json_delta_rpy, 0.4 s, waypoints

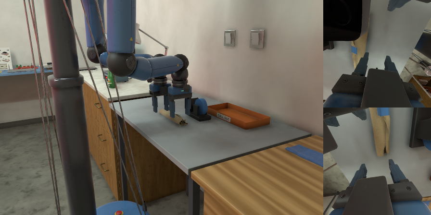R 330 -110 68, 0 0 -100, 100 -1 0, 66. L 297 15 62, 0 0 -100, -100 1 0, 48. Base. Camera -231 -1085 426, 42 86 -28, 90 -44 -2

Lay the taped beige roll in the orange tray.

{"right": {"position": {"x": 0.1, "y": 0.0, "z": 0.0}}, "left": {"position": {"x": 57.8, "y": -1.2, "z": 14.2}, "rotation": {"roll": 0.0, "pitch": 0.0, "yaw": -0.1}, "grip": 0.09}, "base": {"forward": 0.1, "left": 0.1, "turn_left": 0.0}}
